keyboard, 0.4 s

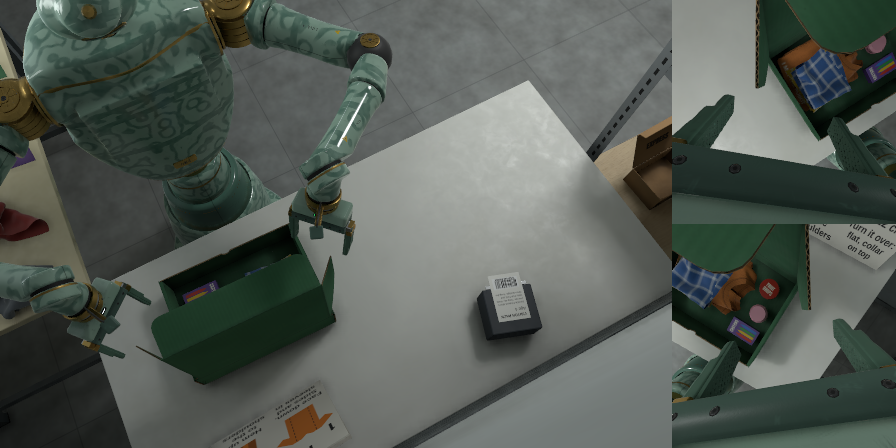R -462 1101 227, 30 95 -12, -34 -1 -94, 103. L -84 1100 405, -10 95 -28, -94 0 35, 104. Base. Camera 2210, -4 93 37, 100 5 0

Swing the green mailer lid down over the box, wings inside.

R> d36 s6 L> a17 f1 s35
